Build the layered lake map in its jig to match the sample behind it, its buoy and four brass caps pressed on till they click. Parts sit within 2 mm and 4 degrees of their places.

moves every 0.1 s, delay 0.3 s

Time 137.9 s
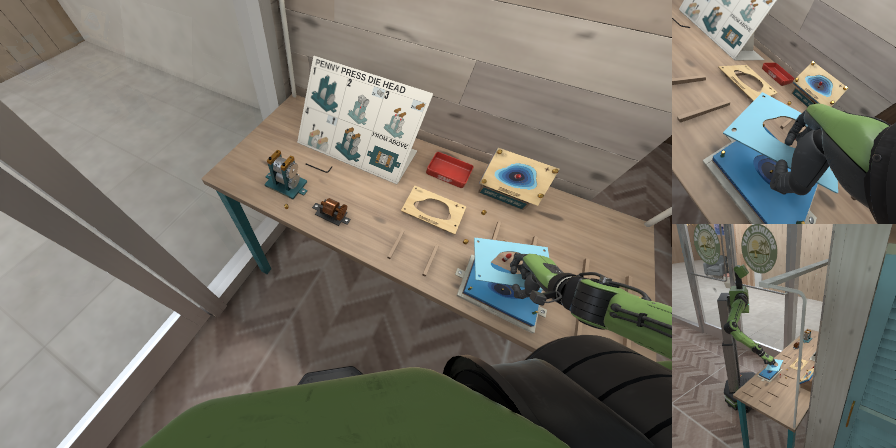C558 R611671315491599505522497598015t517526607i518567607m506545563r490543556e624570241 E492558

R495508490499510500500
R497505494499506500500
R499502497
hold
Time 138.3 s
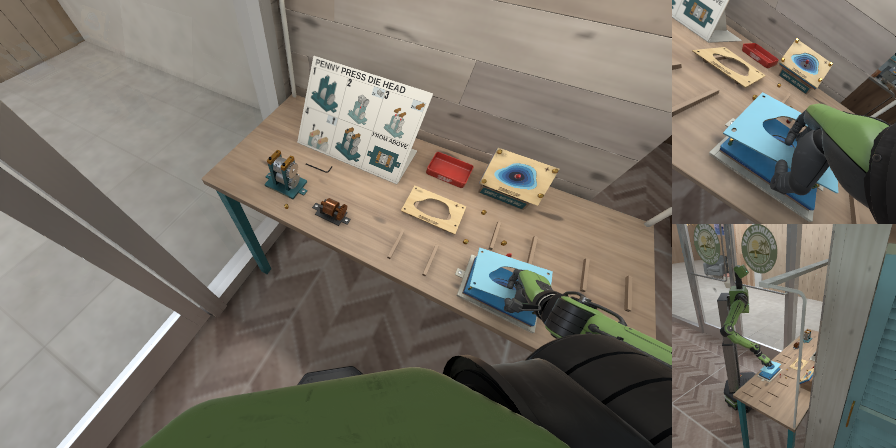C558 R609677309493600505543499590015t517526607i518567607m506545563r490543556e619580232 E492558

R500500500500500500500
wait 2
R500503500501501502500
R500507500502501505500
R500509500503501506500
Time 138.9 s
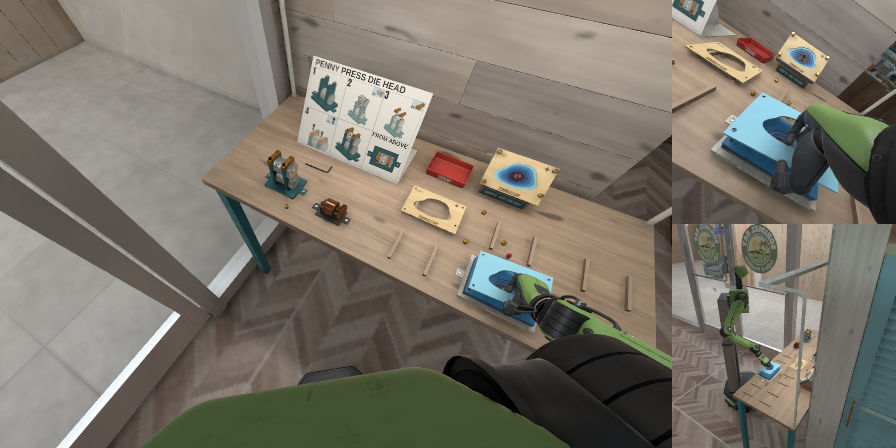C558 R608679307493600504546499589015t517526607i518567607m506545563r490543556e618583229 E492558

R500508499503501505500
R501505499502501503500
R500502500
hold
